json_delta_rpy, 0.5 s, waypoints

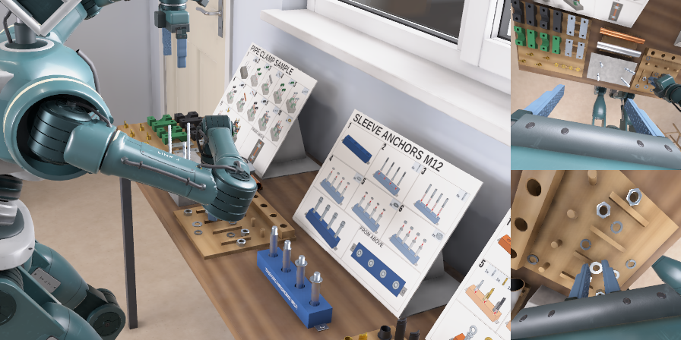R 403 -46 794, -1 -1 -100, -66 -75 1, 22. L 402 253 1089, 0 0 -100, 0 -100 0, 110. Base. Camera -84 -1330 1547, 38 82 -42, 92 -40 4

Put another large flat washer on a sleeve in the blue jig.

{"right": {"position": {"x": 27.1, "y": -125.3, "z": 76.4}, "rotation": {"roll": 0.3, "pitch": 0.1, "yaw": 12.8}, "grip": 0.00}, "left": {"position": {"x": 0.1, "y": 0.2, "z": -0.1}}, "base": {"forward": -0.1, "left": -0.2, "turn_left": 0.0}}
